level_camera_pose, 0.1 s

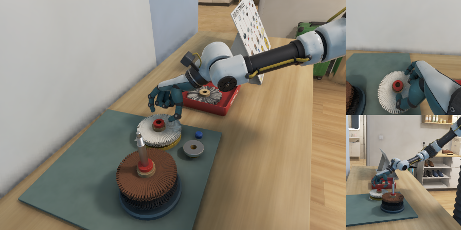R -60 393 497, -37 83 -42, -75 0 66, 38, tips 15 10 115, 15 82 114, 6 44 74, -10 40 66, -21 39 60. Base. Camera 1250, -4 62 78, 100 6 0
R485598374463583458425500566038t500500500i500500500m500500500r500500500l500500500 B500500500

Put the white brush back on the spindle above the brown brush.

R484602373463583458425500566032t501504493i500496494
